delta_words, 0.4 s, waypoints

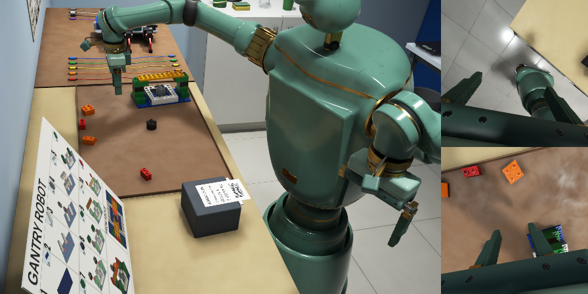R -267 641 1216, 2 100 0, -31 1 95, 48. L 313 525 566, 0 100 0, -65 0 76, 110. Base. Camera 1563, 5 57 82, 100 -9 0

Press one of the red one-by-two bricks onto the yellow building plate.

R left 90 down 45 near 89 cw 5 tipleft 1 L right 0 tipaway 0 B500500500
